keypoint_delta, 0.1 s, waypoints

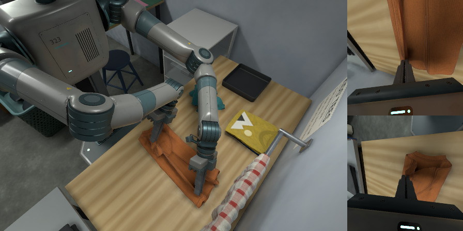R -92 758 403, -33 87 -36, 64 49 59, 3. L 96 788 185, -11 80 -59, 63 51 58, 3. Base. Camera 1608, 0 82 57, 100 0 0

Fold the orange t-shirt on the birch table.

R533542542479475475482486477 L511513514496497494492489490 B500500500
